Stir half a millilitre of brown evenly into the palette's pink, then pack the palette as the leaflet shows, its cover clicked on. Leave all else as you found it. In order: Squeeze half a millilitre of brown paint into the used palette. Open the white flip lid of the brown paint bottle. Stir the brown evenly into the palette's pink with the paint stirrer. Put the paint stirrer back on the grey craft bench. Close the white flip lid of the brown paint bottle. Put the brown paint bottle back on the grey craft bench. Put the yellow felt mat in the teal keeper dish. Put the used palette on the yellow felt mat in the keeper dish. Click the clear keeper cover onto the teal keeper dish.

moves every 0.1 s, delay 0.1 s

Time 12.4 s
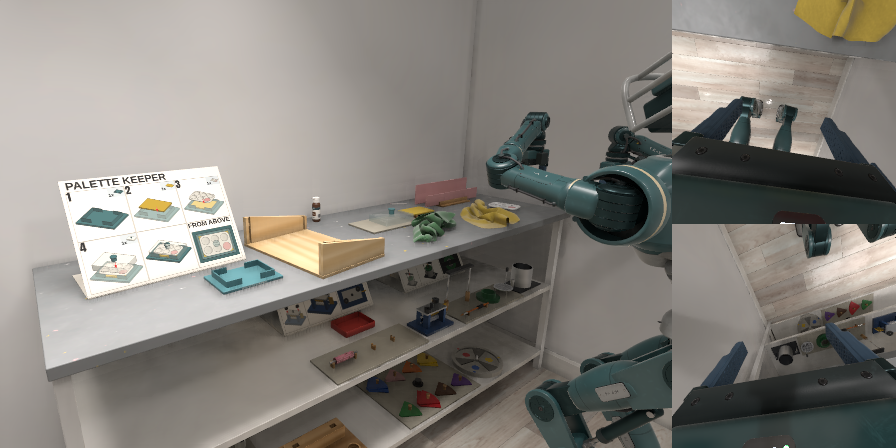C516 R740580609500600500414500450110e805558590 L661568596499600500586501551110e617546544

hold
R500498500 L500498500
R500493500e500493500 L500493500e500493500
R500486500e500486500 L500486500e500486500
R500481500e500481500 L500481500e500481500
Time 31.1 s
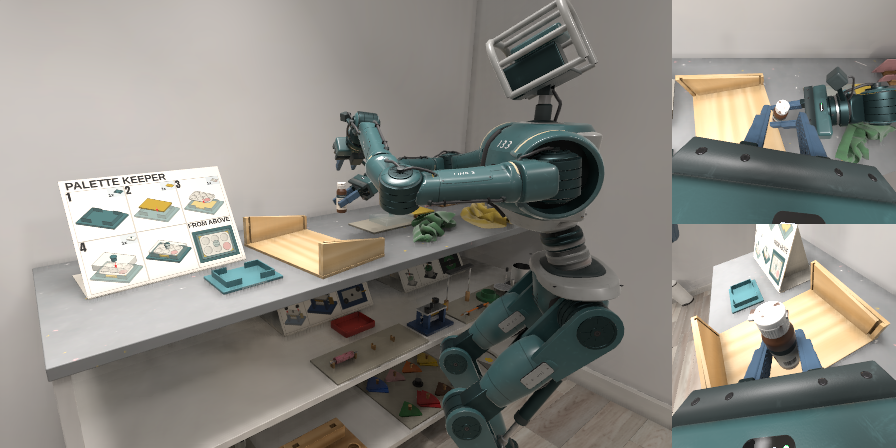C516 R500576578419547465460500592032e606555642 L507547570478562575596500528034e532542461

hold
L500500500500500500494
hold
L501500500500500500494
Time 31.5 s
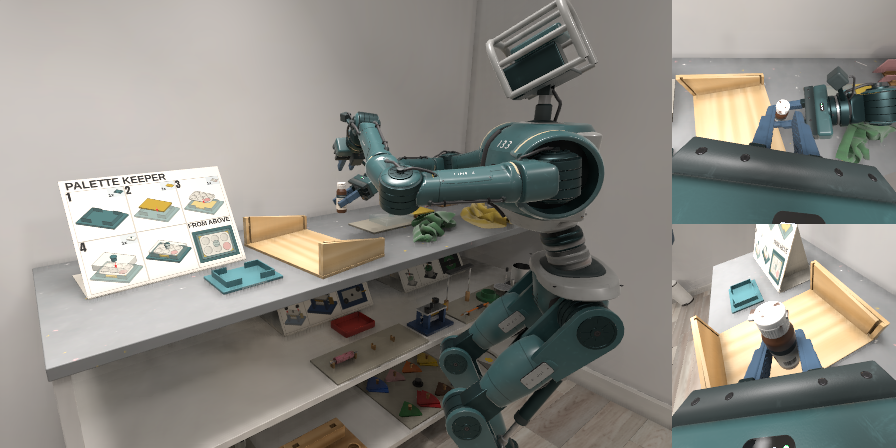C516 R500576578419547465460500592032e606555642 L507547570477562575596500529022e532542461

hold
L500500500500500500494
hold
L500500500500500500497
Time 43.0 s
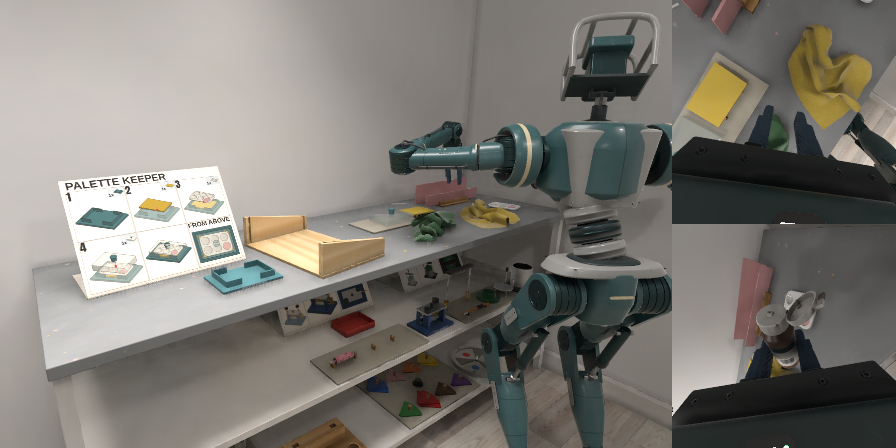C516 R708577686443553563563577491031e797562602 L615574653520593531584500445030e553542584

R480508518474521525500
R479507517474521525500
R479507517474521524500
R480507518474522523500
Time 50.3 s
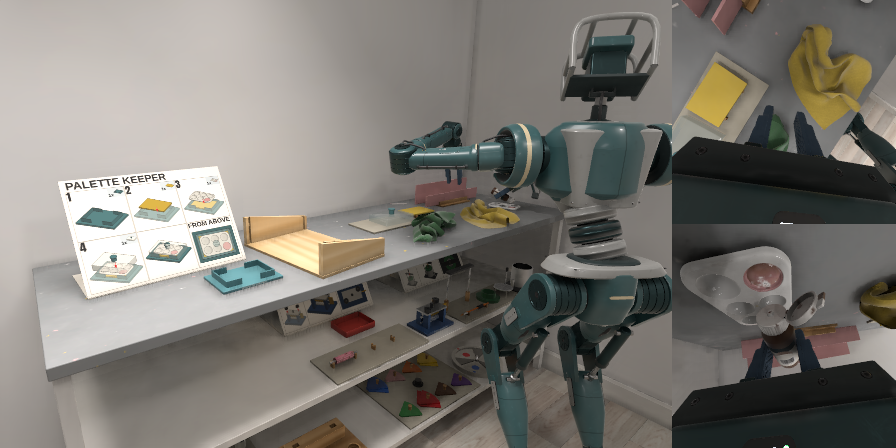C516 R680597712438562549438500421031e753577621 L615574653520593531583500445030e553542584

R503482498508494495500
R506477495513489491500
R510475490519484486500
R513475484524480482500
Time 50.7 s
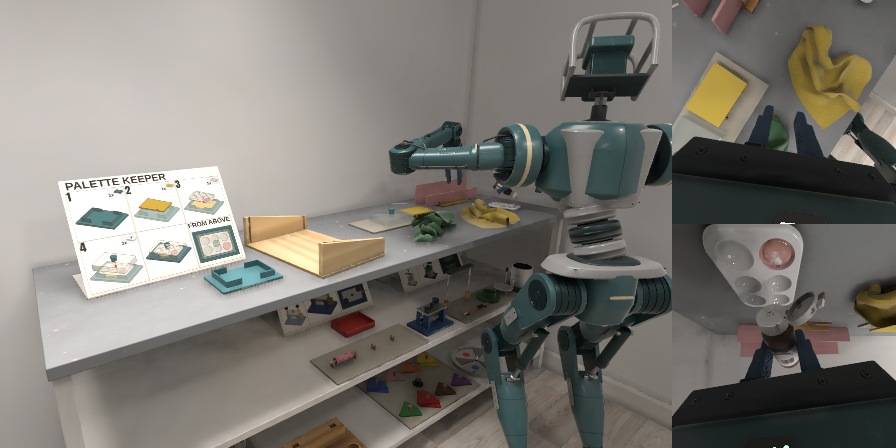C516 R682589710438561550449518416031e756575622 L615574653520593531583500445030e553542584

R518479479526478480500
R521484477526478479500
R522488475527478478500e538491486
R522489473527478477500e539488484
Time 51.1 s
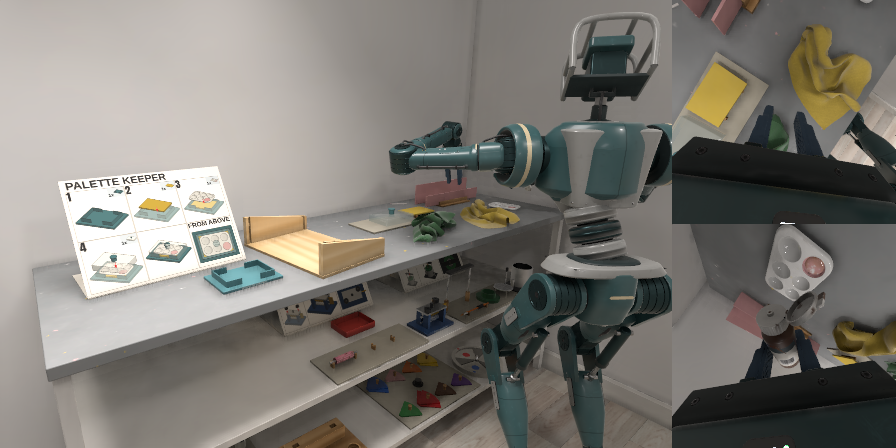C516 R690581701440558555488561422031e769573619 L615574653521593531583500445030e553542584

R522490473526478477500
R522490474526478477500
R523491474526479476500
R523490474526479476500
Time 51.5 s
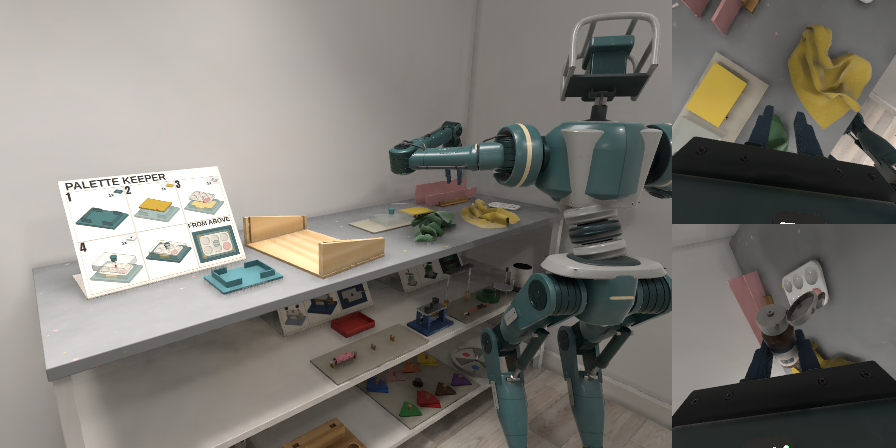C516 R699577689442555560534583456031e786567611 L615574653521593531583500445030e553542584

R522490474525479476500
R523490474526480475500
R523491474526480474500
R523490473526480473500
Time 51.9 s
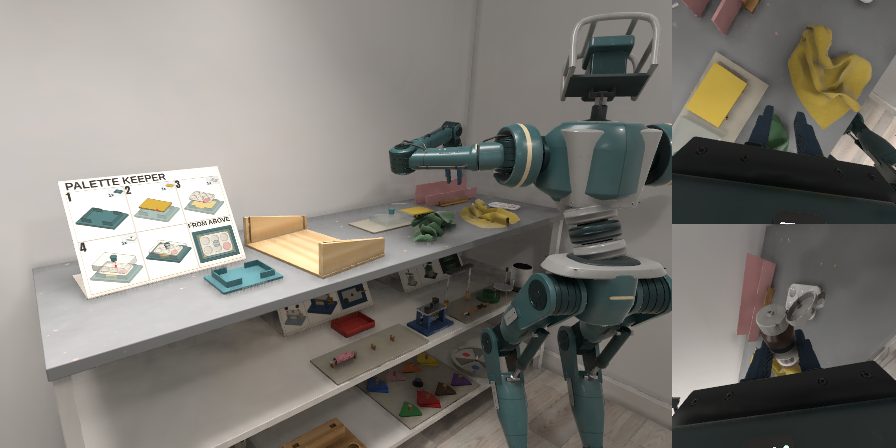C516 R709573678444552564570571503031e799560601 L615574653521593531583500445030e553542584

R522490473524481474500
R522490474524482474500
R521491476523483474500
R519492478520485477500
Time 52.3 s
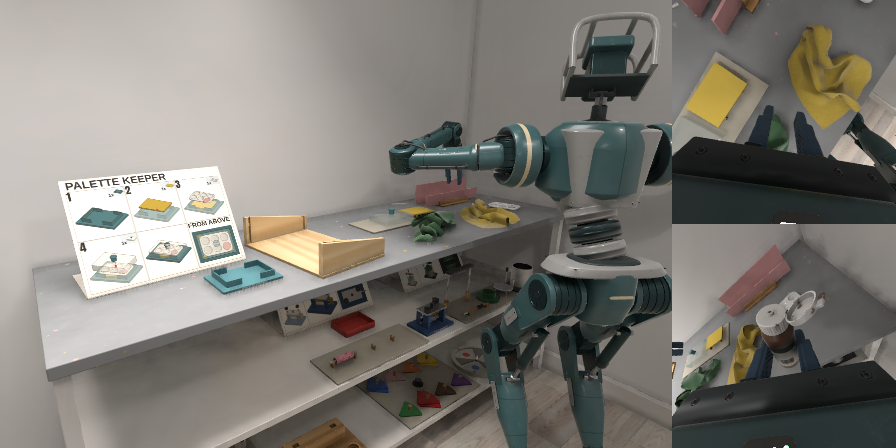C516 R719569666446549568584530545031e809550587 L615574653521593531583500445030e553542584

R513494484515489483500
R509496490510492488500
R504498495
hold
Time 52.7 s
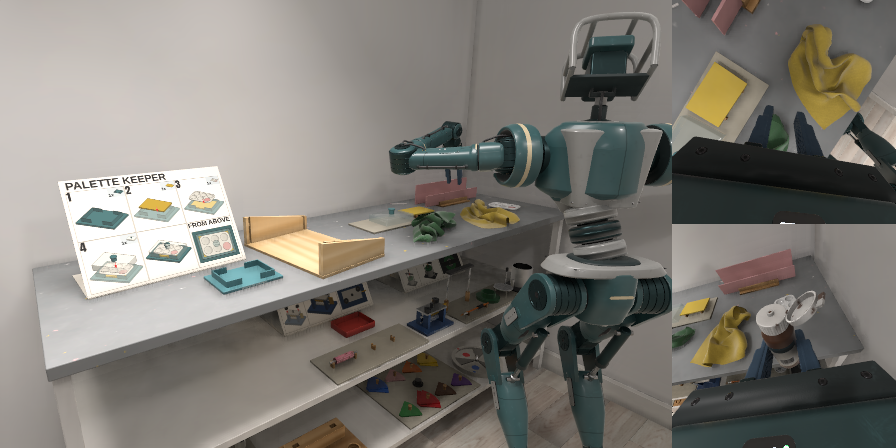C516 R725567660447547570580500560031e814544577 L615574653520593531583500445030e553542584

R500500500500500500500
hold
hold
B501500493
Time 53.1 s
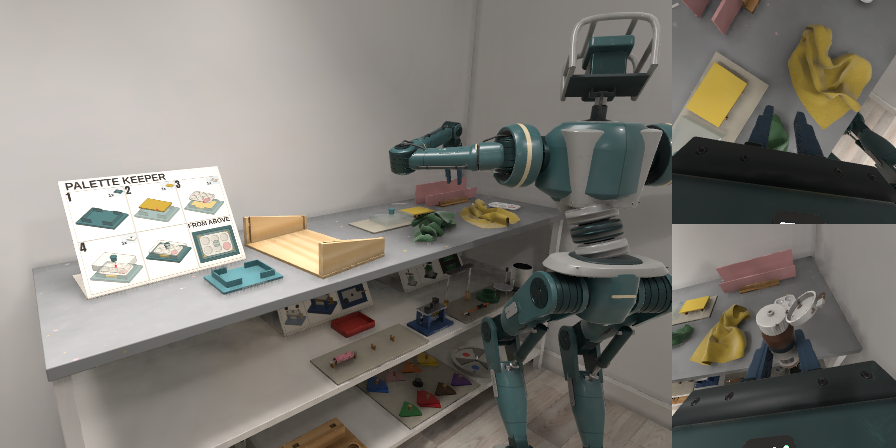C516 R725567660447547570580500560031e814543576 L615574653520593531583500445030e553542584

B503499480
B505499465
B508498453
B509497442
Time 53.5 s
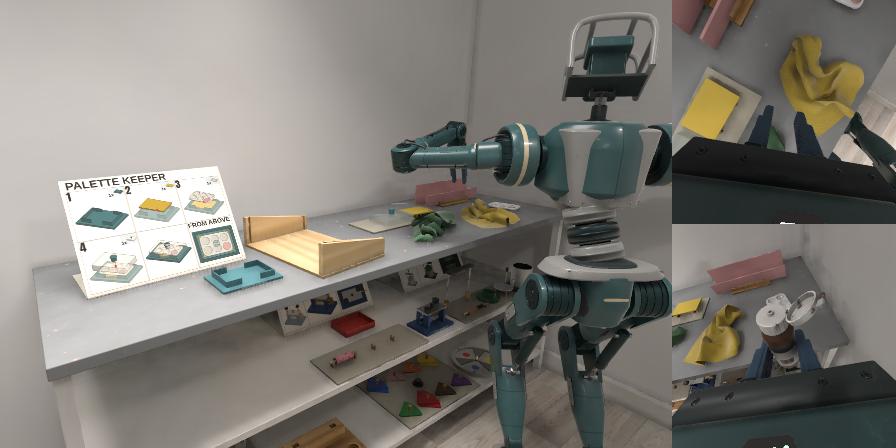C516 R733567658452547574584500554031e816543570 L624574659523593530579500439030e556542592

B510497434
B511497428
B512496427
B512496428
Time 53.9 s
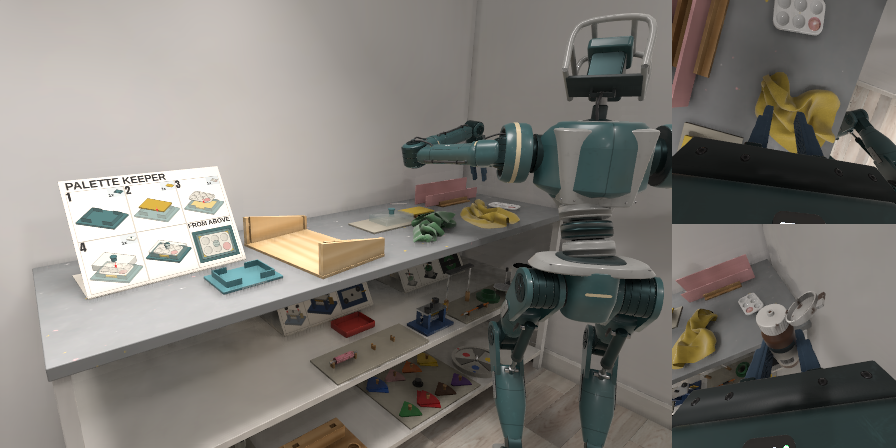C516 R757567650468547582593500536031e820543548 L650574673528593524565500424030e569542620

B511496430
B509497436
B508498445
B507498458
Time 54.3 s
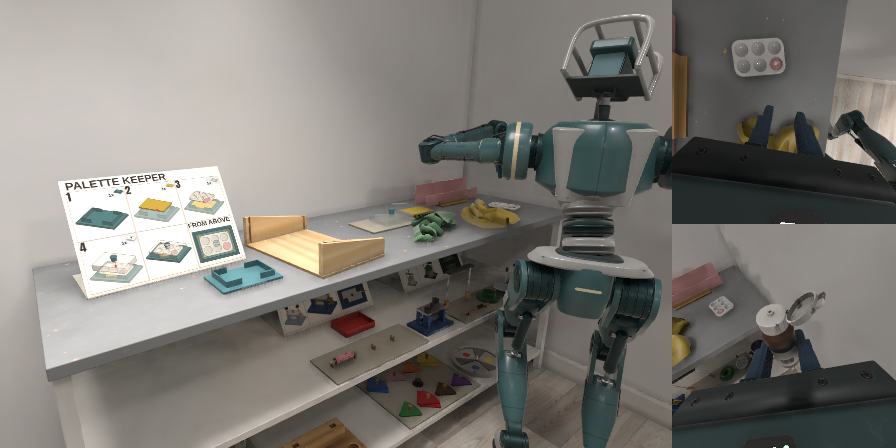C516 R778567637485547587599500517031e820543524 L678574682532593518549500413030e589542646

B505499472
B502499485
hold
hold
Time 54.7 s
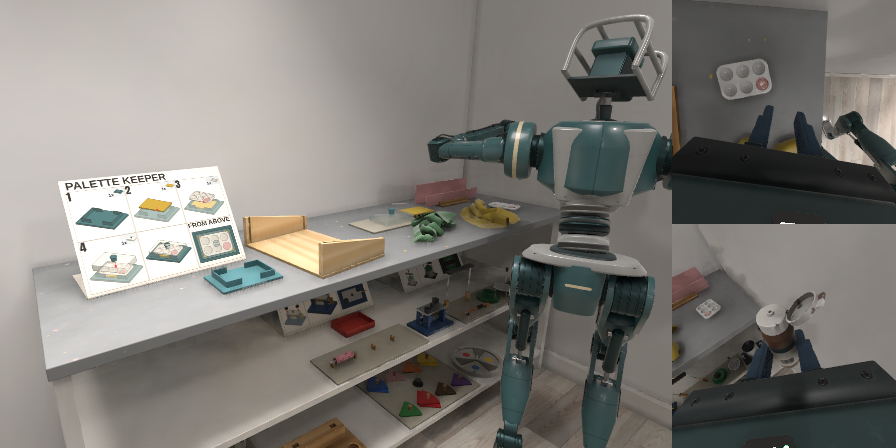C516 R786567631492547588600500509031e818543513 L689574683534593516542500409030e600542657

hold
hold
hold
L493500501500501501500
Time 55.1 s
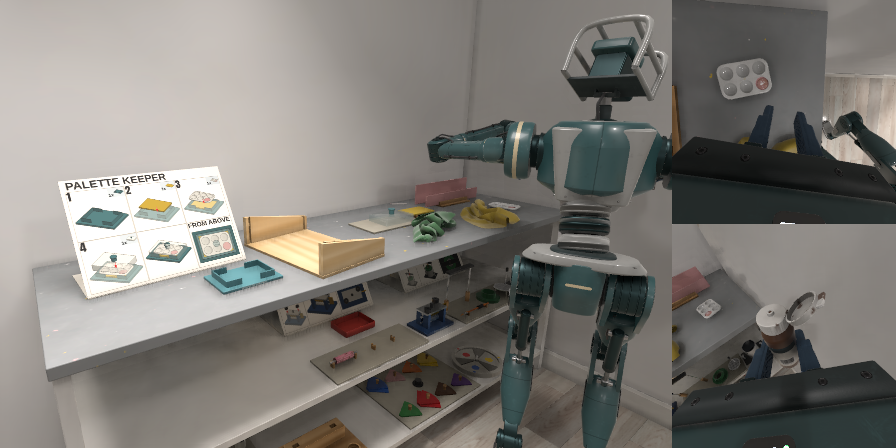C516 R785567632492547588600500510031e818543513 L689574683534593516542500409030e600542656

L484500502500502502505
L471501504500504503500
L460501506500505505500
L450501508500506506500
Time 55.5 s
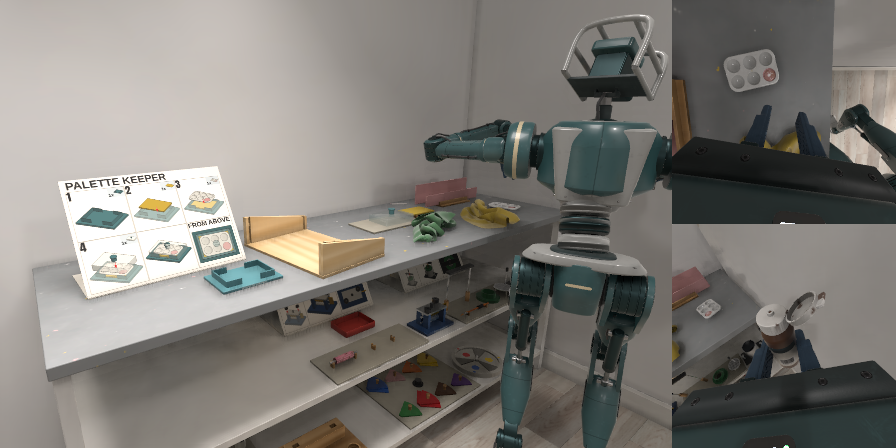C516 R785567632492547588600500510031e818543513 L680574684531594515538502408035e595541653

L444502508500507506500
L440502509500508507500
L441501509500508507504
L441501509500508507500
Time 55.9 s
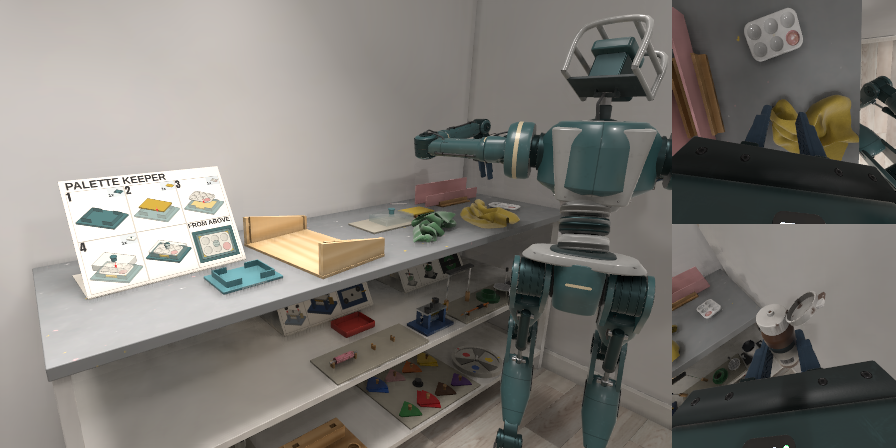C516 R785567631492547588600500510031e818543513 L656574688524596512528505404035e583537641

L441502508499508507504
L441502509499508507500
L442502509499508507500
L442501509499508507500
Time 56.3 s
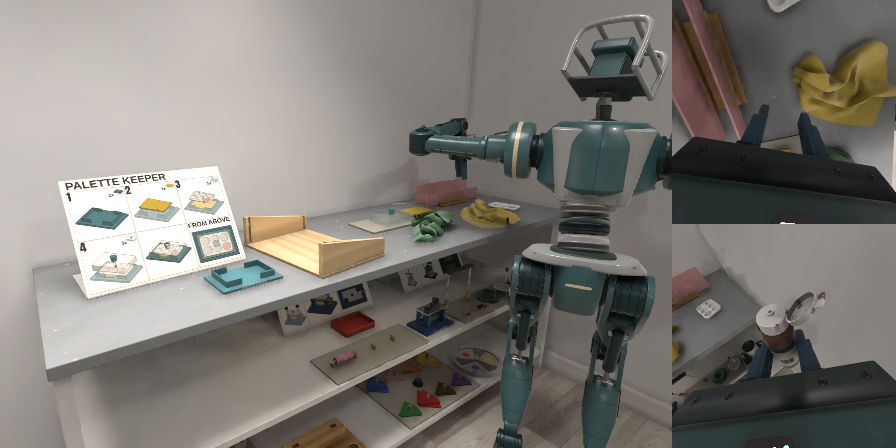C516 R785567631492547588600500509031e818543513 L630575692516598508516506401041e576533630

L442501510499508507505e495498490
L443502514499508506500
L444503518499507506500
L447504523499505505500
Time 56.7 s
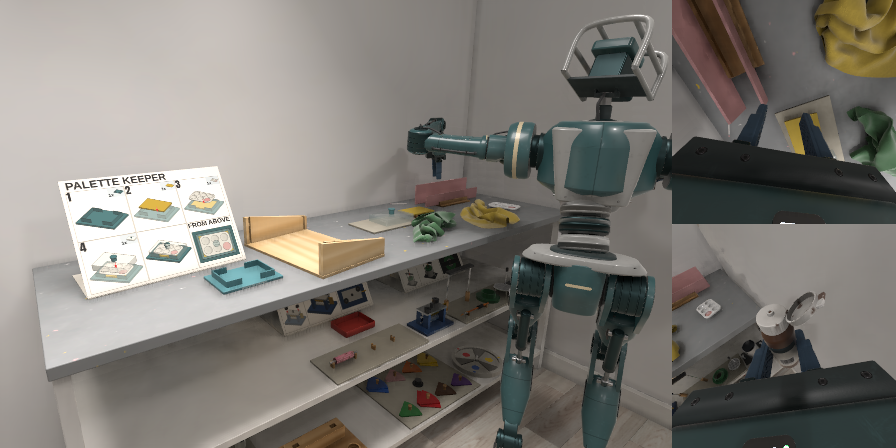C516 R785567631492547588600500509031e818543513 L606576697508600505504505400046e574531625

L451505528499504504504
L456510533
L462517536
L470526535
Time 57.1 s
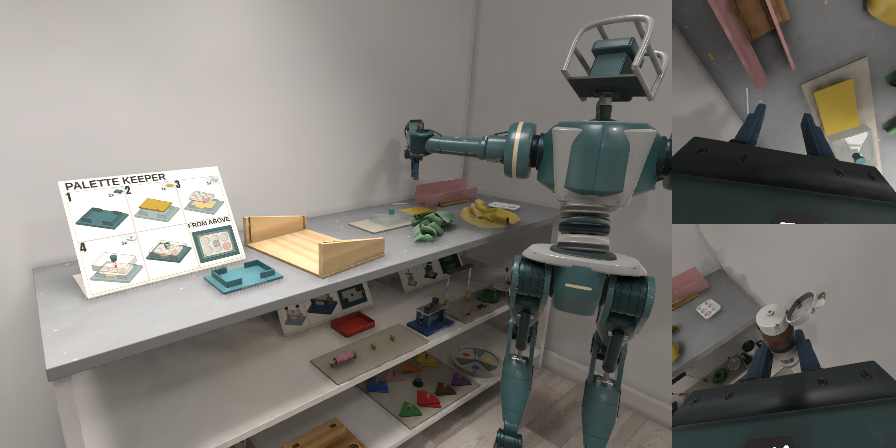C516 R785567631492547588600500509031e818543513 L585579709504600503499503400050e577534632

L479533532501500501503
L488532524
L495528517
L499518510
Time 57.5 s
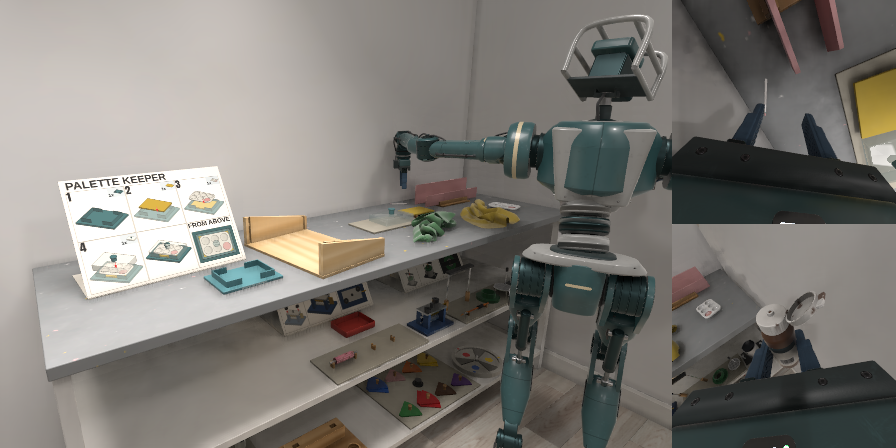C516 R785567632492547588600500509031e818543513 L577592720504600503499503400053e586540644

L501509505
hold
hold
L500500500
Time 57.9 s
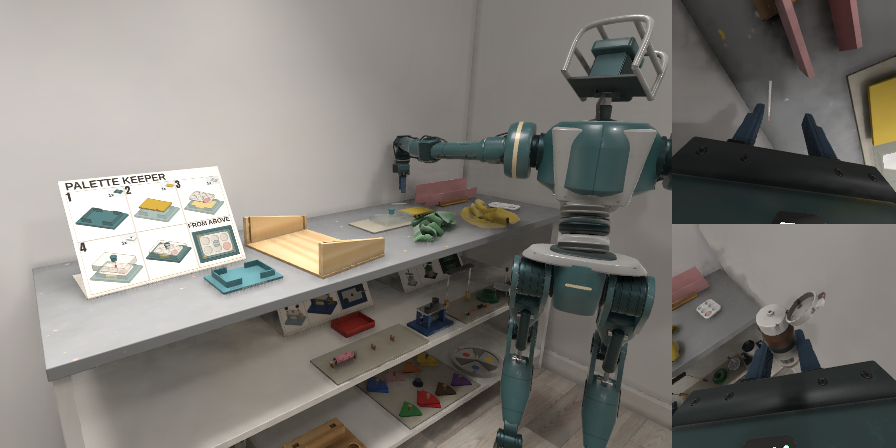C516 R785567631492547588600500509031e818543513 L577595722504600504499504400053e588542646

hold
hold
hold
L501503502
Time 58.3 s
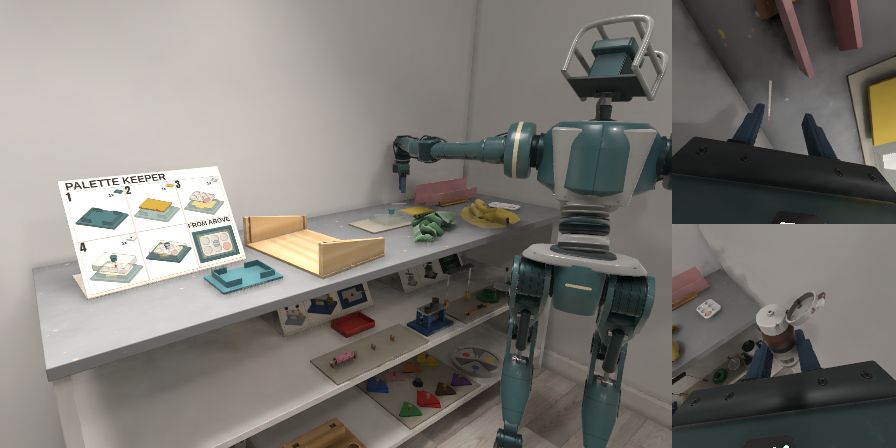C516 R785567631492547588600500509031e818543513 L577595722504600504499504400053e588542646

L501508504500500501503
L501515506500499502500
L500521506500498502497
L500524505
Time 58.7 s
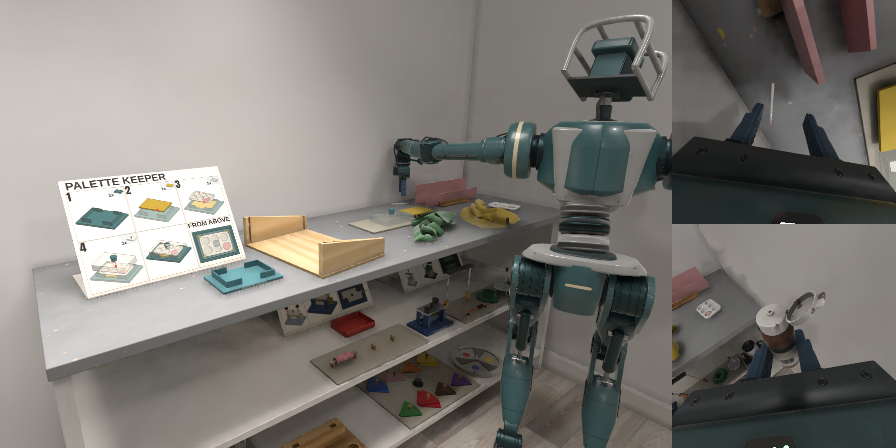C516 R785567631492547588600500509031e818543513 L577600724502600504500504400056e590543648

L500523503500499501497
L500519501
L500515500
L500511500
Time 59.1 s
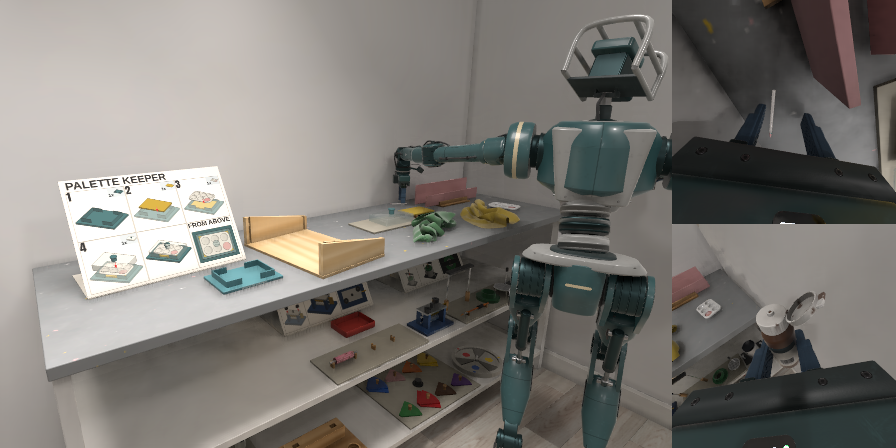C516 R785567631492547588600500509031e818543513 L577609725501600504501504400050e593546650

L500507500
L500503500
L500502500
hold
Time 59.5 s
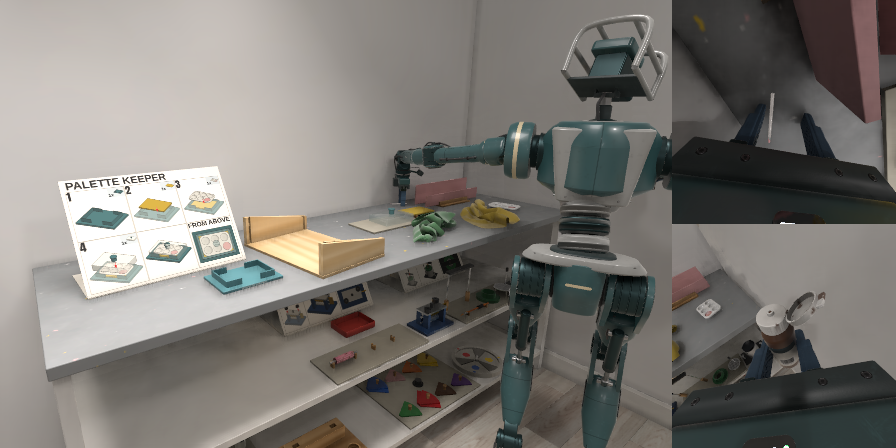C516 R785567631492547588600500509031e818543513 L577612725501600504501504400050e593548651

hold
hold
hold
hold
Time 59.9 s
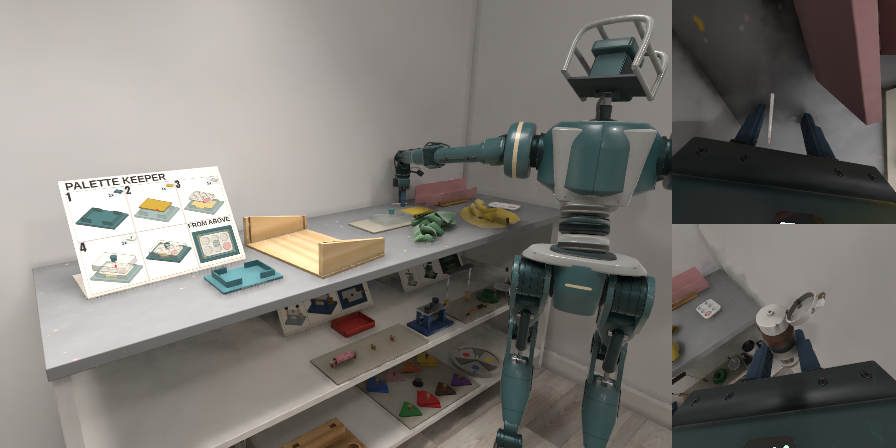C516 R785567631492547588600500509031e818543513 L577612725501600504501504400050e594548651

L499500500
hold
hold
hold
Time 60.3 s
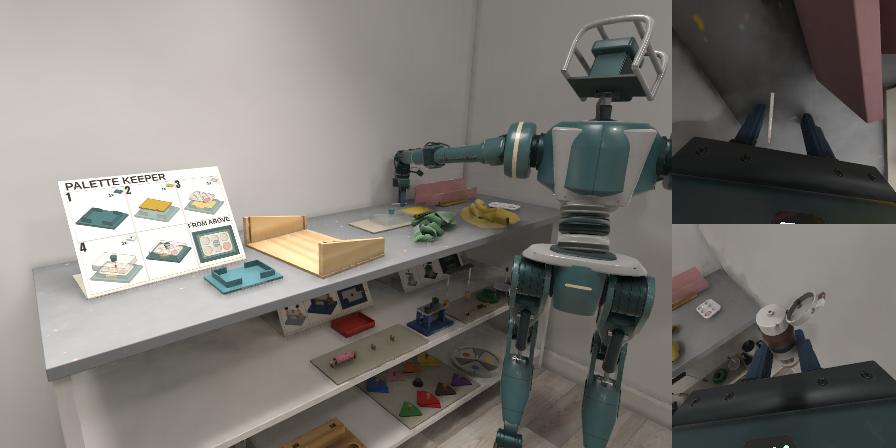C516 R785567631492547588600500509031e818543513 L577612725501600504501504400050e594548651

L500502500
L500503500
hold
hold
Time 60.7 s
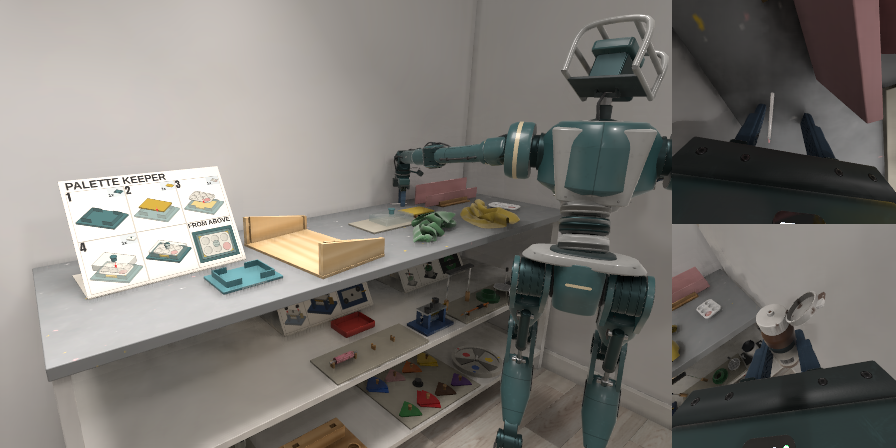C516 R785567631492547588600500509031e818543513 L577612725501600504501504400050e594548651

L500503500500500500460
L500503500500500500460
L500503501500500500460
L500503502501500500462
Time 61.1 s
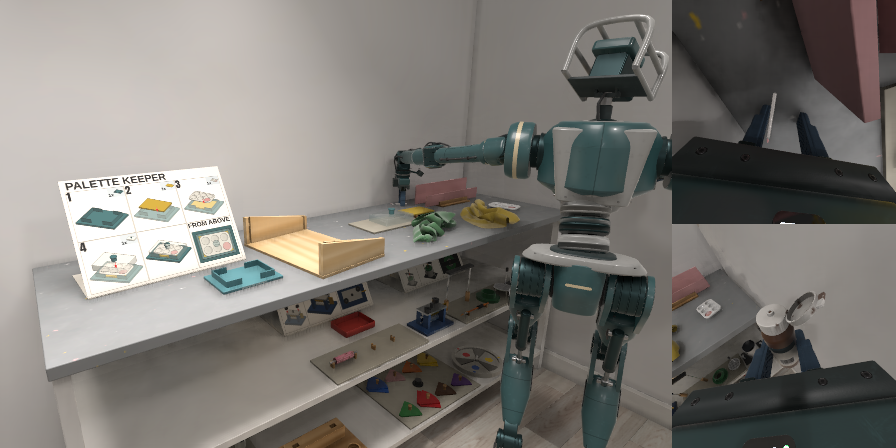C516 R785567631492547588600500510031e818543513 L577612725501600503501503400034e594548651

hold
hold
hold
hold
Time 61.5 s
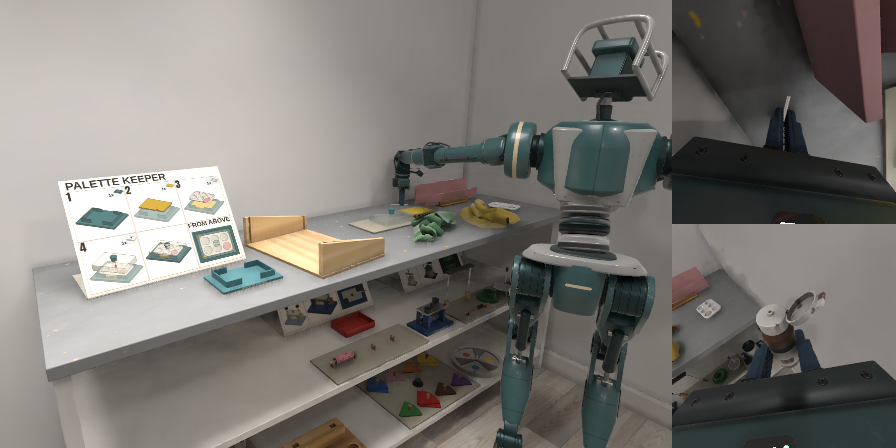C516 R785567631492547588600500509031e818543513 L577612725500600503501503400004e594548651

hold
hold
hold
hold
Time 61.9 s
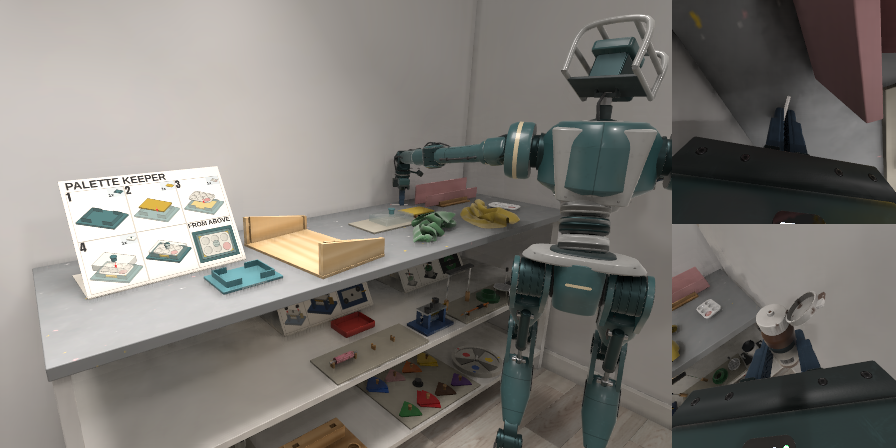C516 R785567631492547588600500509031e818543513 L577612725500600503501503400003e593548651

L501496502
L501487501
L500472498e492486497
L500460497
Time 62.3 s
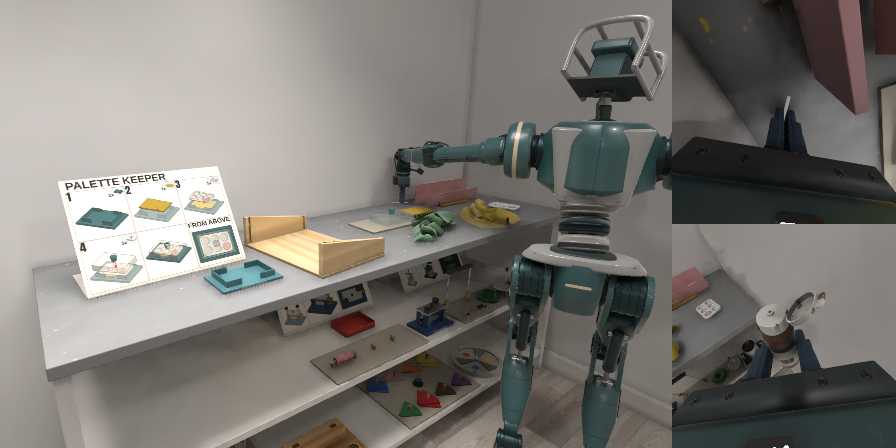C516 R785567632492547588600500509031e818543513 L577608725500600504501504400003e593547650

L502451497
L506448496
L514451494
L525459493
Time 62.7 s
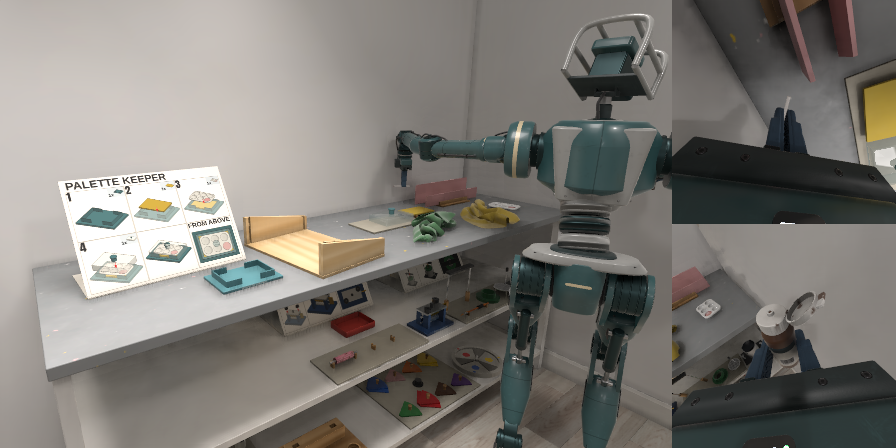C516 R785567632492547588600500509031e818543513 L579587723500600504501504400003e589540647

L538471493501497499500
L547483493504493498500
L554493492507488496500
L557498492510484495500
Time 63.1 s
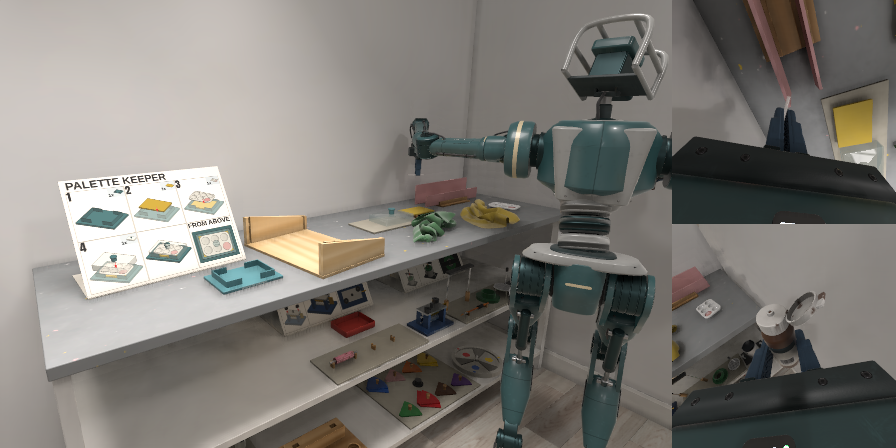C516 R785567632492547588600500509031e818543513 L595576720501600509508509401003e586537644

L559500493511481493500
L559500494512479491500
L559500494513478490500
L558500493513479489500
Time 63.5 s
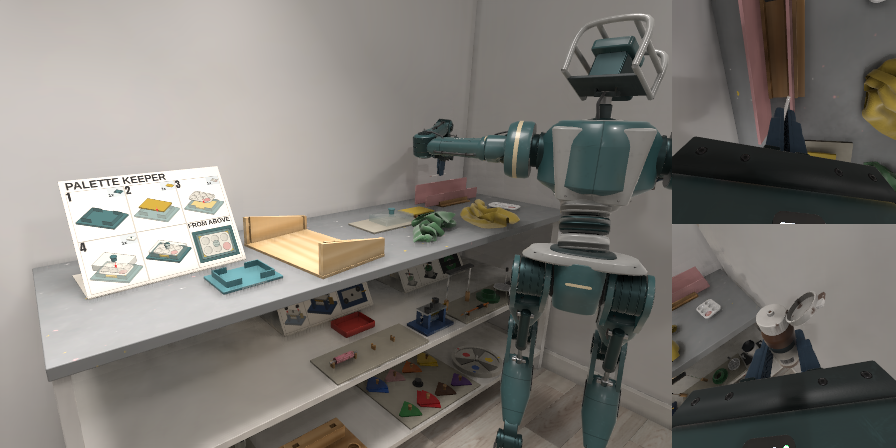C516 R785567632492547588600500509031e818543513 L620576717505596527538523410003e581536638

L559501493513479488500
L559503493512480487500
L559505493512480485500
L558506492512481484500
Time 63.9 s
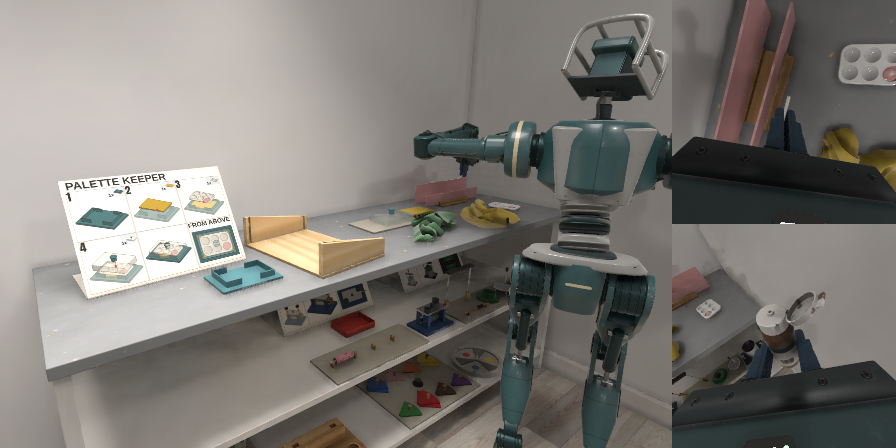C516 R785567631492547588600500509031e818543513 L645576714510588547567529432003e582537640

L557506491512481484500e518509521
L555507491511482484500e522511523
L555506492511483482500e529518525
L555510491510484482500
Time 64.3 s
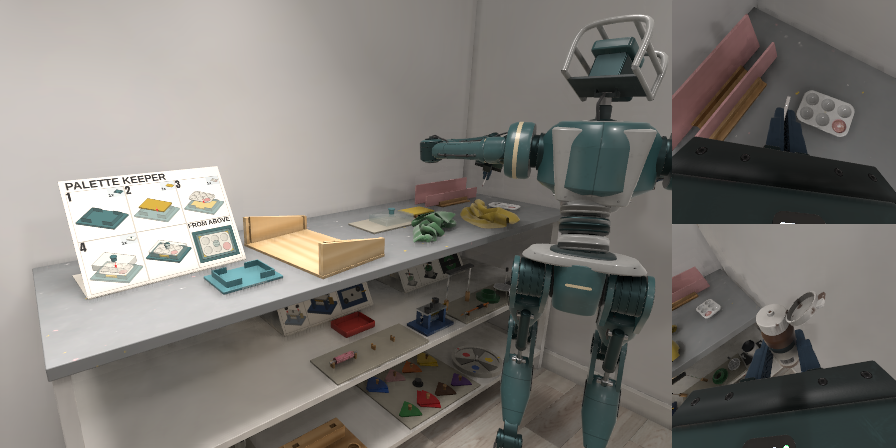C516 R785567631492547588600500509031e818543513 L670579711514575565588521458003e590542648

L552514492510486483500
L546520492508489485500
L534525494505493490500
L523528496503495494500
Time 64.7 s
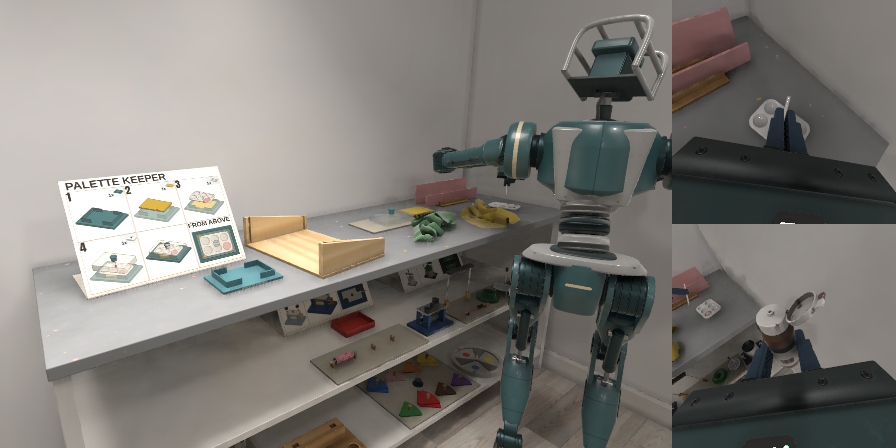C516 R785567631492547588600500509031e818543513 L691586707516562576597503477003e605554658

L512523498502498497500
L505516498
L501507499
L500502500
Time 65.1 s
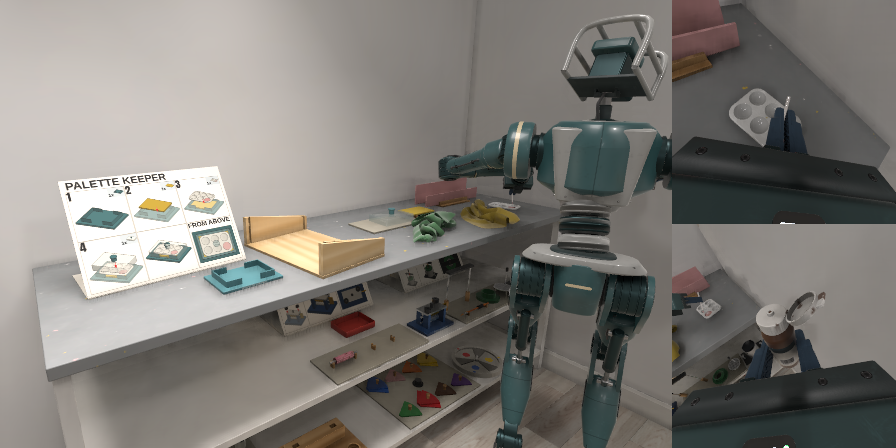C516 R785567631492547588600500510031e818543513 L695595707516560578598500480003e612561659

hold
hold
hold
hold
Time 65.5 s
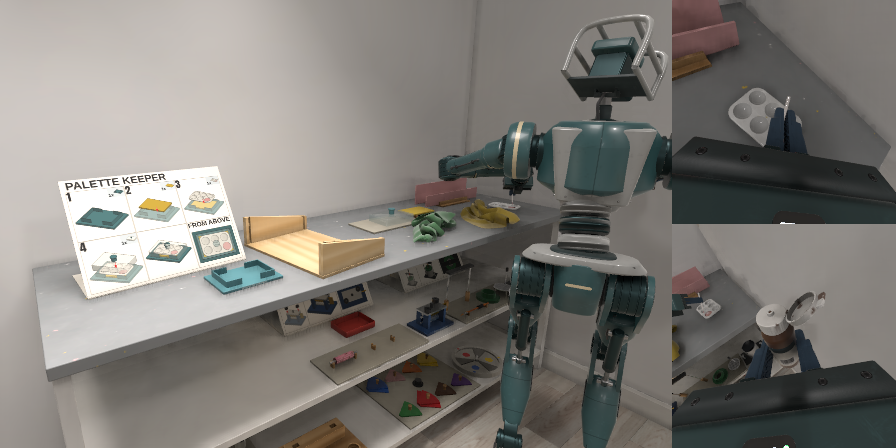C516 R785567631492547588600500509031e818543513 L695595707516560578598500479003e611561659

hold
hold
hold
L500499500
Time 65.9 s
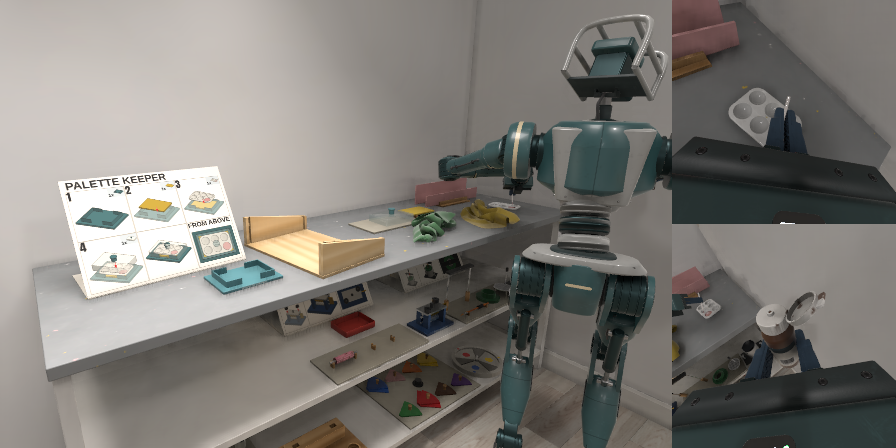C516 R785567631492547588600500509031e818543513 L695595707516560578598500479003e611561659

hold
hold
hold
L501505504
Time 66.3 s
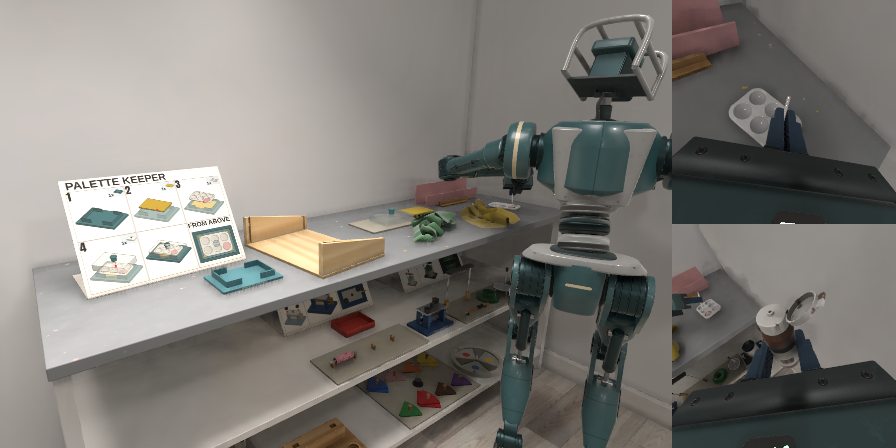C516 R785567631492547588600500509031e818543513 L695595707516560578598500479003e611561659

L502509507
L502512505
L501512502e501501500
L497509500
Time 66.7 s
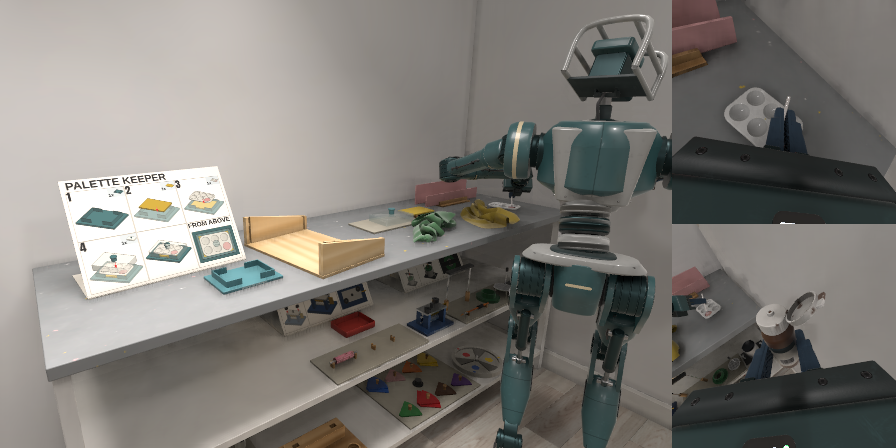C516 R785567632492547588600500509031e818543513 L696599709516560578598500479003e612562659

L496504500
L502502498
L509500498
L509498502
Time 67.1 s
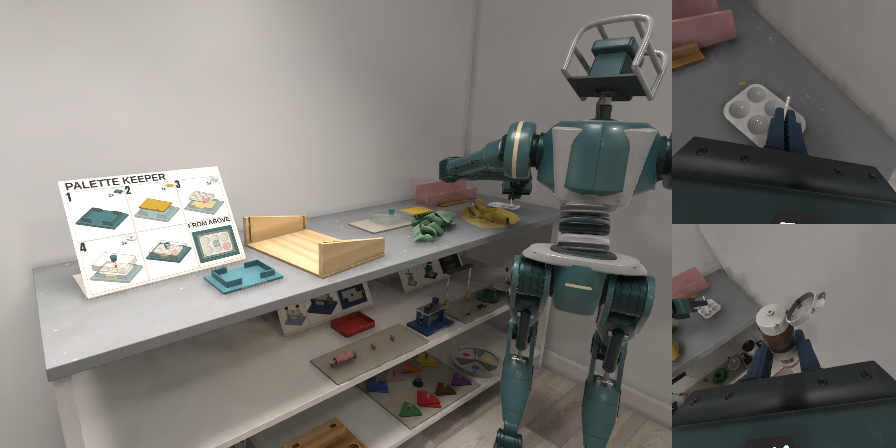C516 R785567631492547588600500509031e818543513 L696600708516560578598500479003e612562659

L505497506
L498500505
L493502501
L492501495
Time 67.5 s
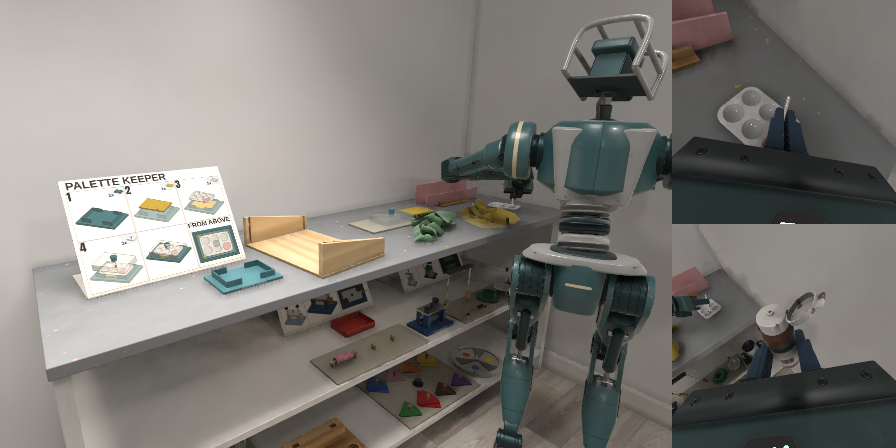C516 R785567632492547588600500509031e818543513 L697600710516560578598500480003e614563660

L495499490
L501499490
L505499495
L505500502
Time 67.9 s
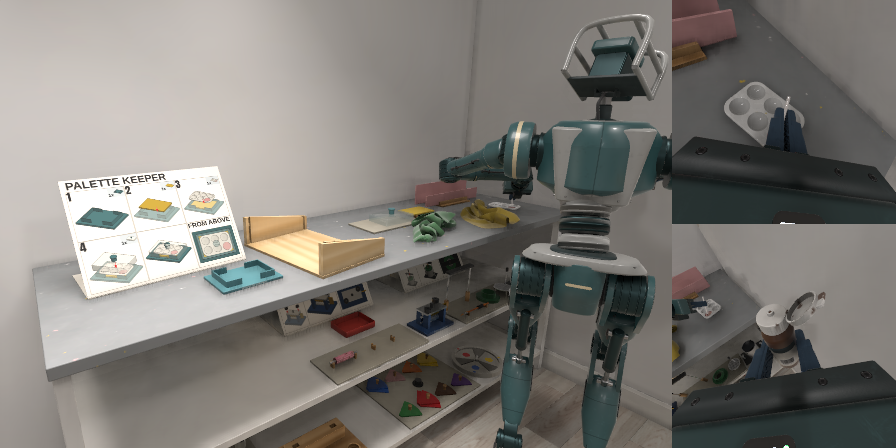C516 R785567631492547588600500509031e818543513 L696600706516560578598500479003e612563659

L501501509
L495501509
L490499505
L491498499
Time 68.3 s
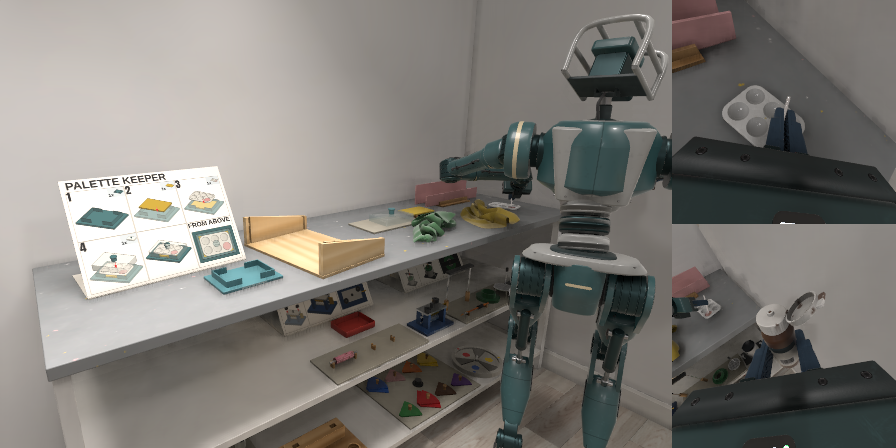C516 R785567632492547588600500509031e818543513 L696600709516560578598500480003e613563659

L495499495
L503501495
L509503498
L510502505
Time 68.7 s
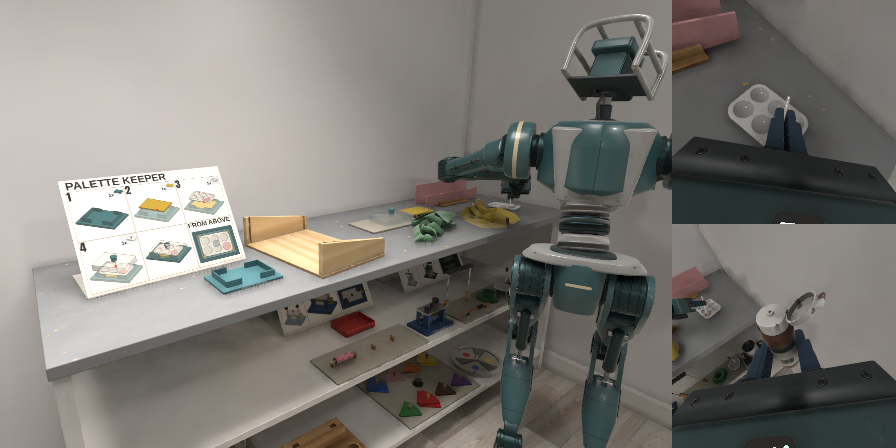C516 R785567631492547588600500509031e818543513 L695600708516560578598500479003e611562658

L506499510e507499504
L499498508e499495502
L494498504
L495500496
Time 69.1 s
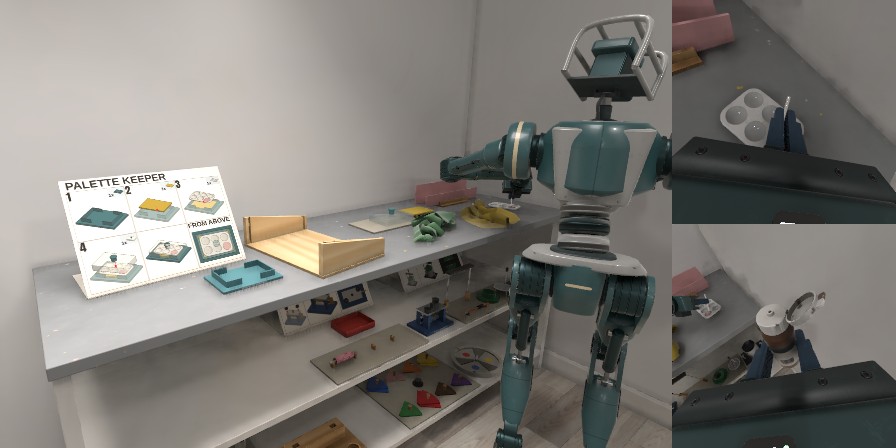C516 R785567632492547588600500509031e818543513 L696600711516560578598500480003e613562659

L499502491
L504501491
L509499494
L508499500
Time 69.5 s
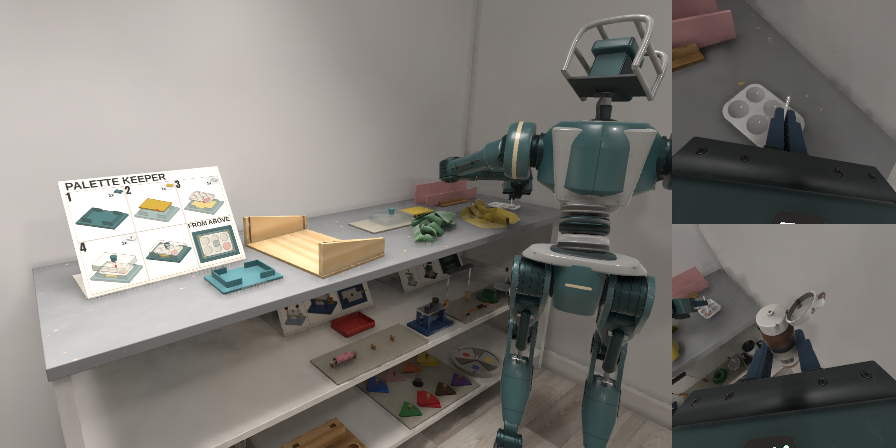C516 R785567631492547588600500509031e818543513 L697600708516560578598500479003e612562659

L504500505
L496501505
L490502502
L490500496
